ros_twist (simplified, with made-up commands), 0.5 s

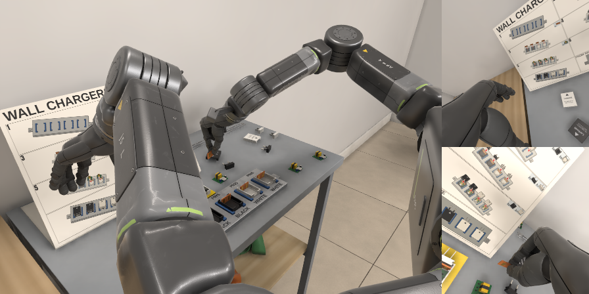R 580 -179 76, 3 -6 -100, 94 -35 5, 0, tips 15 39 125, 17 52 126, 6 44 67, -10 41 60, -22 40 55. L 568 238 209, 0 0 -100, -100 0 0, 96, tips 15 12 123, 21 -106 124, 4 -106 125, -13 -107 122, -28 -104 102. Base. Camera 232 551 525, 35 -80 -48, -91 -42 3

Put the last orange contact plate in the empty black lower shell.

right_twist: {linear: {x: -0.106, y: 0.251, z: -0.001}, angular: {x: -0.09, y: -0.02, z: -0.07}}
right_gripper: {position: 0.000}
right_thumb: {thumb_x: 0.000, thumb_y: 0.000, thumb_z: 0.000}
right_index: {index_x: 0.000, index_y: 0.000, index_z: 0.000}
right_middle: {middle_x: 0.000, middle_y: 0.000, middle_z: 0.000}
right_ring: {ring_x: 0.000, ring_y: 0.000, ring_z: 0.000}
right_little: {little_x: 0.000, little_y: 0.002, little_z: -0.002}
left_twist: {linear: {x: -0.001, y: 0.002, z: 0.000}, angular: {x: 0.00, y: 0.00, z: 0.00}}
left_gripper: {position: 0.096}
left_thumb: {thumb_x: 0.000, thumb_y: 0.000, thumb_z: 0.000}
left_index: {index_x: 0.000, index_y: 0.000, index_z: 0.000}
left_middle: {middle_x: 0.000, middle_y: 0.000, middle_z: 0.000}
left_ring: {ring_x: 0.000, ring_y: 0.000, ring_z: 0.000}
left_little: {little_x: 0.000, little_y: 0.000, little_z: 0.000}
cmd_vel: {linear: {x: 0.000, y: 0.000}, angular: {z: 0.000}}
